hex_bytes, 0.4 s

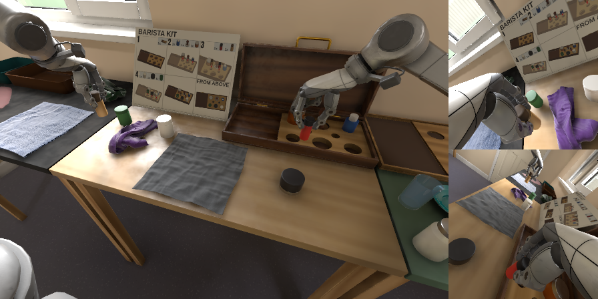R 224 305 449, 0 100 1, -92 0 40, 17, tips 16 32 134, 25 65 135, 6 66 136, -11 47 60. L -368 281 531, 0 100 0, 8 0 -100, 20, tips 15 -31 134, 26 -67 136, 6 -66 135, -11 -46 60. Base. Head 17 41. Camera 431, 0 66 75, 100 0 0

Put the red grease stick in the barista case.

46D53D7FE7F07ED8BCFB0800800800800800800800800800800800800B7B81E7847FD8058DBF30800800800800800800800800800800800800800800800800800
